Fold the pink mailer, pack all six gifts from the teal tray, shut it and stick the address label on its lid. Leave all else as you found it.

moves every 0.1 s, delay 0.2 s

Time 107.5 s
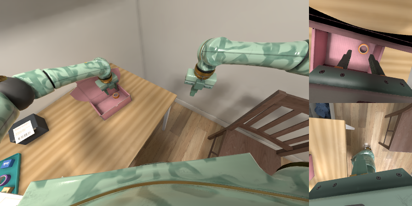C557 R546601329500600500596500472000e611536298 L430630361485598516570499571052e401552291 E494557

L458498439499485502500
L457499439499485503500
L456499440499485502500
L454499442499485502500
L452499444499485503500
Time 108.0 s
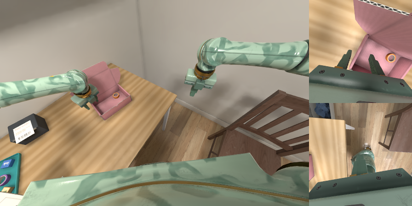C557 R546601329500600500596500472000e611536298 L408626329477597511549501587052e377546271 E494557

L450500445499485503500
L448500447499485503500
L446499450499485503500
L444499453500485503500
L443500455500485502500
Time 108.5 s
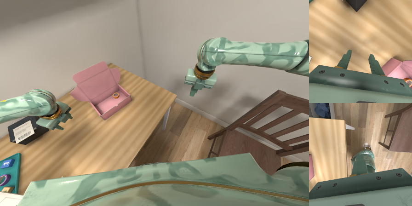C557 R546601329500600500596500472000e611536298 L382626301471596504524503597052e363543242 E494557

L443500456500486502500
L442499456500486503500
Re500501500 L442499456500486503500e505495463
L443499457500486503500e505498468
L443499457500485503500
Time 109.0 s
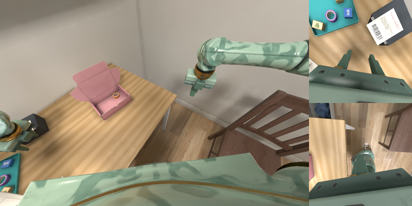C557 R546601329500600500596500472000e611536298 L352626277467594497498503600052e362538216 E494557

L443499457500485503500
L443499457500486503500
L443500457500486503500e502501492
L443501457500486503500
L443503457500486503500
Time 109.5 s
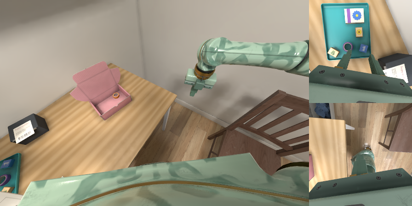C557 R546601329500600500596500472000e611536298 L322626255465593488471502596052e364536204 E494557

L452510464500488503500
L466521475500492502500
L480521486500496502500
L491511495
hold
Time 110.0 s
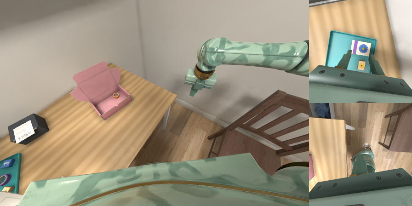C557 R546601329500600500596500472000e611536298 L296631235466592480451501587052e363538211 E494557

hold
hold
hold
hold
L501500501
hold
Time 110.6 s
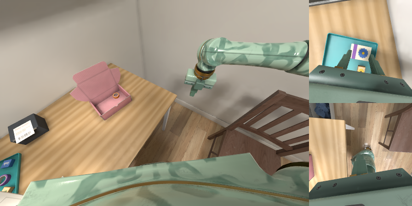C557 R546601329500600500596500472000e611536298 L294634234465591479450500586052e362539214 E494557

L500500501
hold
hold
L501511500500499500540
L502522500500499500540
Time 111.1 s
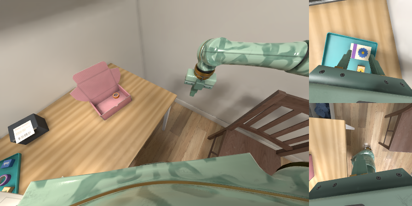C557 R546601329500600500596500472000e611536298 L294634234465591479450500587052e362540214 E494557

L500525500500500500540
L497521498500500500516
L495517497e501517517
L495514497
L497508497
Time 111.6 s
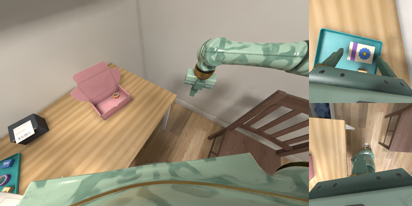C557 R546601329500600500596500472000e611536298 L293644234465591479449500586098e362544224 E494557

hold
L500500499
hold
L500500500
L500499500500501500476
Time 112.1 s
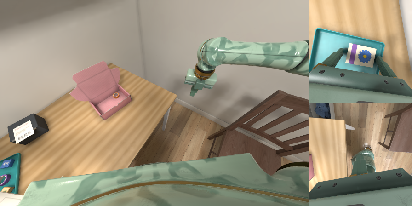C557 R546601329500600500596500472000e611536298 L292647233465591479449500586098e362548227 E494557

hold
hold
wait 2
L500500500500500501490
L500497500
L501482500
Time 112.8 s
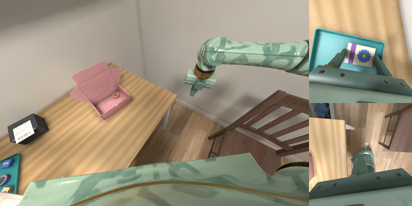C557 R546601329500600500596500472000e611536298 L293647233465591480450500586081e362548227 E494557

L502466500500500499500
L511455506501502498500
L521452514500505499500
L534464526500509500500
L546481536500513500500
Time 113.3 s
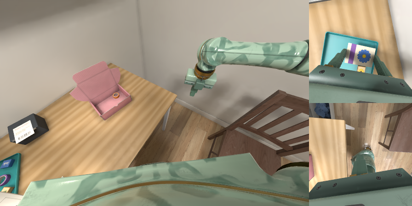C557 R546601329500600500596500472000e611536298 L295633235465592481452500588080e362539216 E494557

L554494542500515500500
L556499544500516500500e501499496
L557500543500516499500e499504503
L558500543500516499500
L558501543500516499500
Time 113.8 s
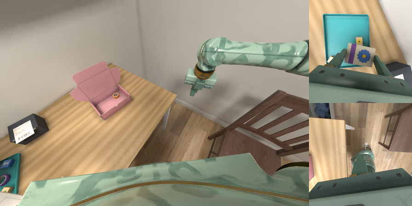C557 R546601329500600500596500472000e611536298 L320625255460591490475500597080e364532205 E494557

L557501544500516499500
L557500543500515500500
L557500542500515500500
L556500542500516500500
L556500543500516499500
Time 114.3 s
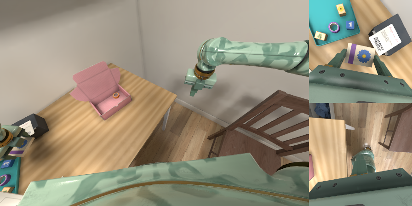C557 R546601329500600500596500472000e611536298 L350625277459591501503500600080e362536214 E494557

L556500543500516499500
L555500544500516500500
L553500546500516500500e509514553
L552500549500516500500
L549500552500516500500
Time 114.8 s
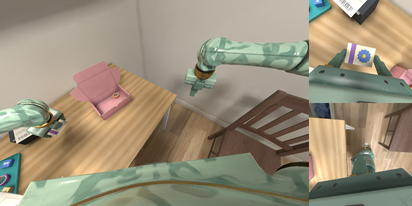C557 R546601329500600500596500472000e611536298 L377625298461591512528500596080e362545235 E494557

L547501553500516499500
L543500556501516499500
L541500558501516500500
L539502558501515500500
L535507555501514500500
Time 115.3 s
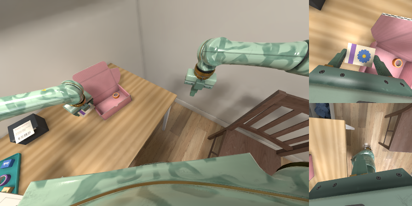C557 R546601329500600500596500472000e611536298 L404626328467592523557501582080e373551263 E494557

L524520542501511499500
L512534526501507499500e523517516
L502539512
L498536505
L497529501
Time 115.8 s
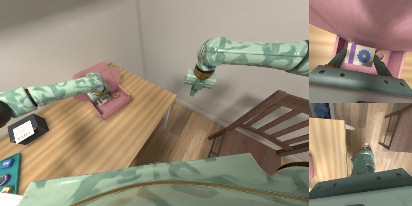C557 R546601329500600500596500472000e611536298 L418636350472592528571501570080e389559281 E494557

L497520499501500500500
L498510499
hold
hold
hold
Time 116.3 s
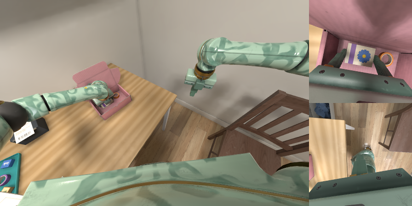C557 R546601329500600500596500472000e611536298 L417647351472591529572500570080e394565282 E494557

L499501499500500500514
L499501499500500500509
hold
hold
L500489499
L502472498
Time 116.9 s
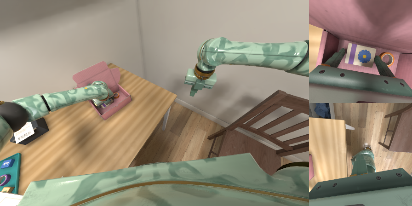C557 R546601329500600500596500472000e611536298 L417648350472591529572500570089e394565281 E494557

L500457494
L495451487500499500500e478472492
L483458475499497499500
L468476460498494498500
L457492450498493497500
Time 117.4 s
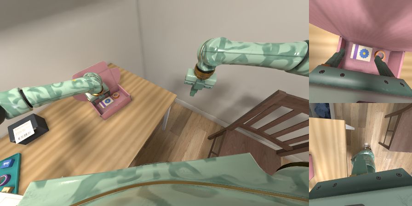C557 R546601329500600500596500472000e611536298 L416630347472591530571499570089e387558279 E494557

L453499446498492497500
L453499446497492497500
L453499446497492498500
L453500446498492498500
L453500446498492497500
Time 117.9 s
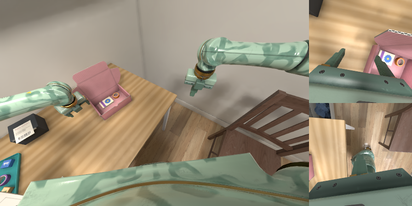C557 R546601329500600500596500472000e611536298 L396626324473593524563498578089e369550256 E494557

L453500446498492497500
L453499446498493498500
L453499446498493498500
L453499447498492497500
L453499448498492497500e506482455
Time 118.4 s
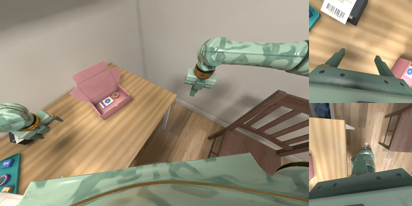C557 R546601329500600500596500472000e611536298 L369626293474595517550498586089e362540226 E494557

L454499448498492497500e509486458
L454499448498492498500e510486464
L454500447498493498500e510487470
L454500447498493498500
L454503448499493498500
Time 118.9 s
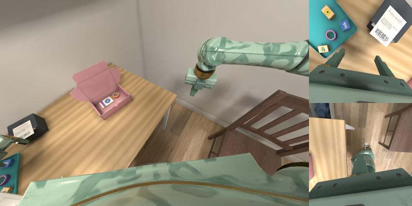C557 R546601329500600500596500472000e611536298 L346625269477597511539499592089e365531203 E494557

L460510456499493498500
L472521468499495499500
L484521482
L494511493
L499502499
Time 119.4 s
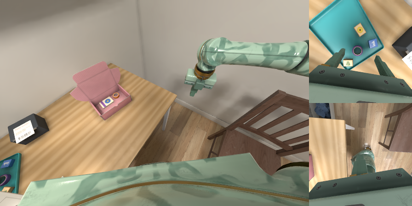C557 R546601329500600500596500472000e611536298 L324632244480598506527499596089e367529196 E494557

hold
hold
L505512499499500499476
L508523498
L507527498e495510513
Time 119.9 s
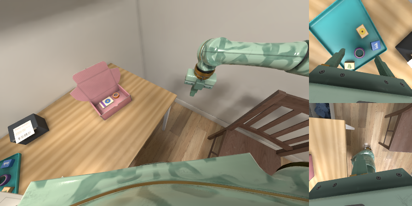C557 R546601329500600500596500472000e611536298 L323634243480598506527500596089e367530198 E494557

L504524499e496510512
L501520500
L498516500
L498509501
hold
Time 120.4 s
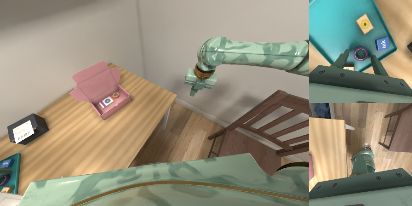C557 R546601329500600500596500472000e611536298 L326646243481598505528500596065e364534204 E494557

hold
hold
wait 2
L500499499
hold
hold
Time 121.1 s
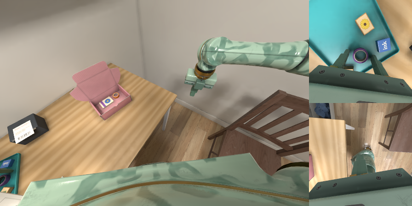C557 R546601329500600500596500472000e611536298 L325648243480598505528500596065e364535207 E494557

hold
L500500499500500500471
hold
hold
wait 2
L500499500500500500495
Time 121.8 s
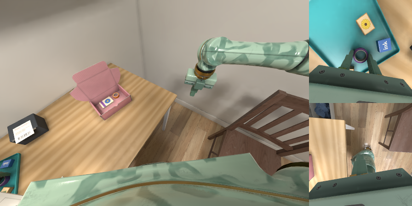C557 R546601329500600500596500472000e611536298 L325648243480598505528500596040e364535207 E494557

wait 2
L500490500
L500472500
L506457505
L515450514500502500500e512483470
L528458526500504500500
L541476539500506500500
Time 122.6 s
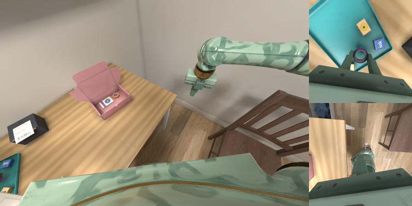C557 R546601329500600500596500472000e611536298 L326638243480598505527500596040e366530200 E494557

L550492548500507499500
L553499551500507499500
L553501551500507499500
L553501550500507500500
L553500550500508500500
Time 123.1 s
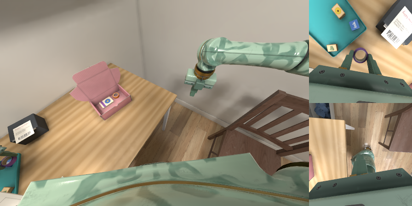C557 R546601329500600500596500472000e611536298 L344626261481598507536500593040e366529201 E494557

L553500550500508500500
L553500550500508499500
L553501550500507499500
L553501550501507500500e506521559
L552500550501508500500
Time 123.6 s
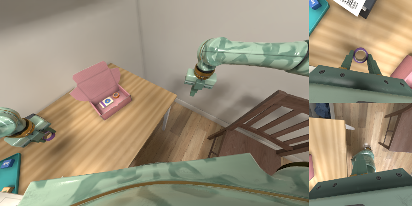C557 R546601329500600500596500472000e611536298 L372626287482598509548501588040e361539224 E494557

L551499550501508500500
L553500549500507499500
L553500550500507500500
L552500550501508500500
L552500550501508500500e538508554
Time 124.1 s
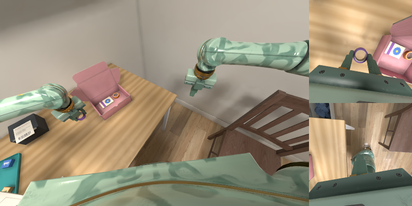C557 R546601329500600500596500472000e611536298 L403627316484598512560500580040e369550255 E494557

L552501549501507500500
L545510542501506500500
L532526530501505500500
L516537516
L505541506
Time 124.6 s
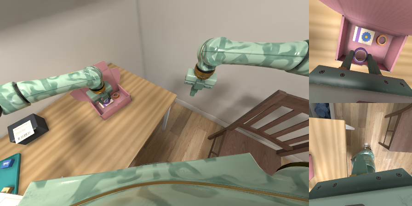C557 R546601329500600500596500472000e611536298 L428627339485598514569501572040e389555282 E494557

L500535500
L499527499
L498516499
hold
L499501499
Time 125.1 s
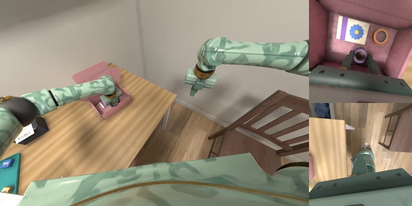C557 R546601329500600500596500472000e611536298 L435646346486598515572500570040e399566285 E494557

hold
hold
L499500499500500500514
L499500499500500500512
hold
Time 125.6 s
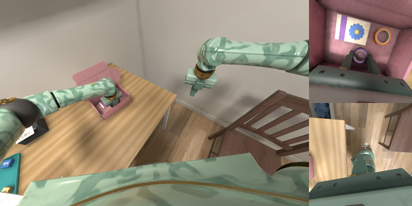C557 R546601329500600500596500472000e611536298 L434648346486598515572500570040e399566285 E494557

L500500500
L500490500
L500472500
L496456497500499500500
L488449490499496500500e477470494
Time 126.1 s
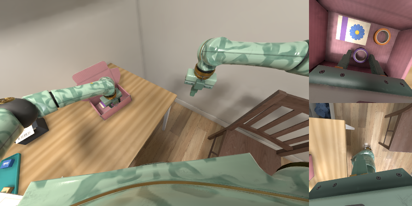C557 R546601329500600500596500472000e611536298 L434647345486598515572500570052e399566285 E494557

L474457479499492500500e468471484
L457476465499487500500
L445492456499483500500
L441497453499482500500
L442498453499482500500
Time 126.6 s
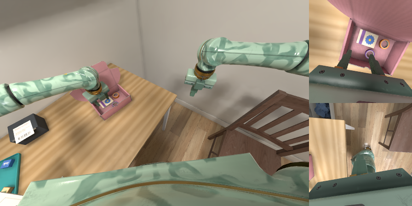C557 R546601329500600500596500472000e611536298 L421626335484598513561500579052e385554278 E494557

L443499453499482500500
L442499453499482500500
L441499453499481500500
L442499453499482500500
L443499454500482500500
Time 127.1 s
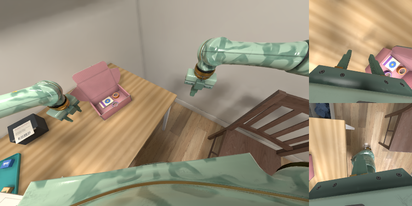C557 R546601329500600500596500472000e611536298 L393626314481598508536500593052e367548251 E494557

L442499454500482501500
L442499455499482501500
L443500455499482500500
L443500456500482500500
L443499455500483500500
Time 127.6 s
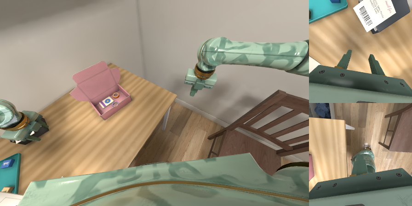C557 R546601329500600500596500472000e611536298 L363626290480598501504500600052e361540225 E494557

L442499455500483501500e503491474
L443499456500483501500e503495481
L443499456500482500500e502498488
L443501455499482500500
L443503455499482501500
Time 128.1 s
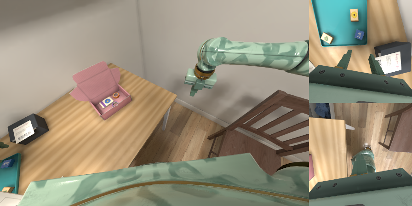C557 R546601329500600500596500472000e611536298 L329626265481598494469500595052e363534211 E494557

L452510462500485501500
L466521473500490501500
L480522485500494501500
L492512495
L499503499
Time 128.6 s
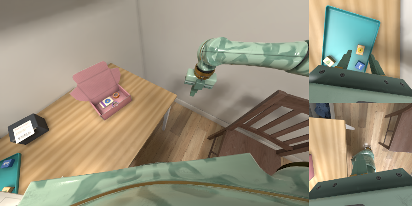C557 R546601329500600500596500472000e611536298 L305632246483598488446501584052e362536214 E494557

hold
hold
L504512503
L507523505
L507526505
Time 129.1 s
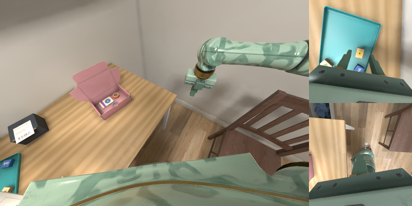C557 R546601329500600500596500472000e611536298 L304634245483598489445500583052e362538216 E494557

L503523502
L500520499
L498516499
L499509499
hold
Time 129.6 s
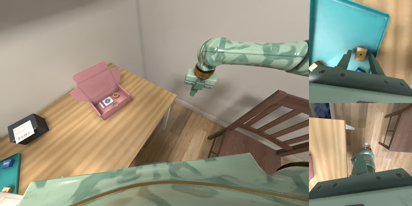C557 R546601329500600500596500472000e611536298 L306647247483598488445500583052e362544224 E494557

hold
hold
L500500500500501500471
hold
hold
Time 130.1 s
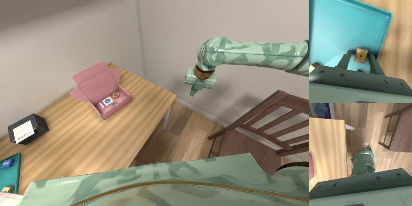C557 R546601329500600500596500472000e611536298 L306648247483598488445500583051e362545226 E494557

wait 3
L500496500500500500490
L500481500
L502465501
L512454506500502500500
L522452514500506500500
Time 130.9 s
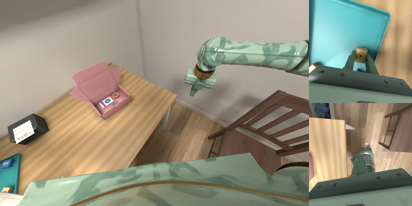C557 R546601329500600500596500472000e611536298 L306645247483598488446500584029e362543223 E494557

L537465526500510500500e504486472
L550483535500513499500e503495485
L557495541500516499500
L559499541500516499500
L560500541500516499500
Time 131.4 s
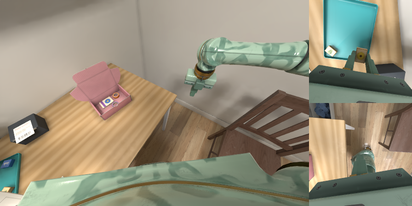C557 R546601329500600500596500472000e611536298 L317627255481598491455500589029e363534209 E494557

L560500541500516499500
L559501541500517499500
L559501541500517500500
L559500541500516500500
L559500541500516499500
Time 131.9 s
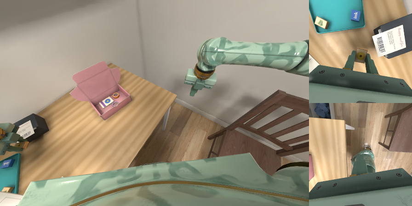C557 R546601329500600500596500472000e611536298 L348626276479598496482500598029e362536216 E494557

L558500541500516499500
L557500543500516500500e507516551
L556500544500516500500e511513555
L554500546500516500500
L553500547500516499500
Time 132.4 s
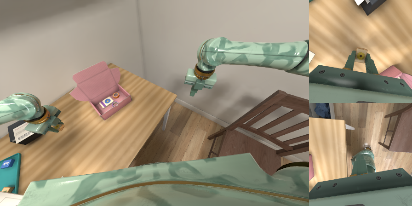C557 R546601329500600500596500472000e611536298 L382626300479598503515500599029e363545238 E494557

L552500548501516499500
L551500550501517500500
L550501551501516500500
L550501552501516500500
L549501552501516500500
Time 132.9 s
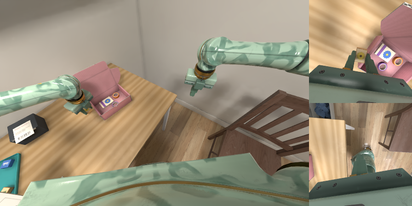C557 R546601329500600500596500472000e611536298 L410626325481598508543501590029e375551267 E494557

L549501552501516499500
L546505548501515499500
L534519537501512500500
L520534522502508500500
L508540510
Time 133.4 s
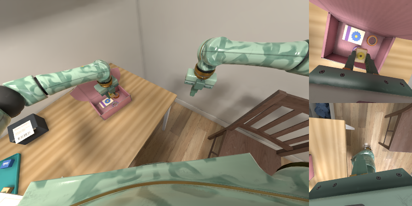C557 R546601329500600500596500472000e611536298 L436628351485598512567501574029e399556289 E494557

L501538503
L498530500
L498521499
L498511499
L498504499500500500500
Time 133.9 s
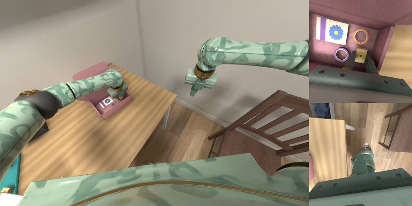C557 R546601329500600500596500472000e611536298 L442645357486598515572500569029e412567292 E494557

hold
L498502499
L498502499500500500514
L498502499500500500509
hold
hold
